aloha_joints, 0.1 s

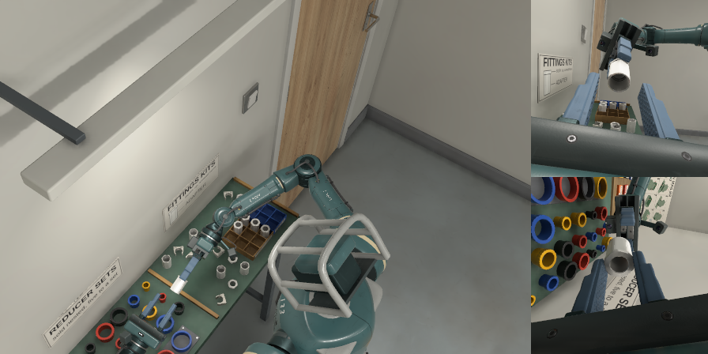R joints 89 36 -101 103 -34 24 5, 444 60 223, 0 92 -38, -31 36 88, 30. L joints 29 48 -44 85 -11 71 66, 443 150 199, 0 -94 34, -99 -4 -11, 45. Torso joints 476. Base. Camera -111 683 1764, 29 -55 -78, -83 -55 8
[0.506, 0.840, -0.775, 1.488, -0.187, 1.238, 1.151, 0.41, 1.550, 0.633, -1.762, 1.799, -0.590, 0.426, 0.094, 0.27, 0.476, 0.000, 0.000, 0.000]

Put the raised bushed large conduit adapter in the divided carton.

[0.573, 0.878, -0.889, 1.484, -0.105, 1.233, 1.549, 0.41, 1.635, 0.682, -1.835, 1.806, -0.641, 0.528, 0.109, 0.17, 0.476, 0.000, 0.000, 0.000]
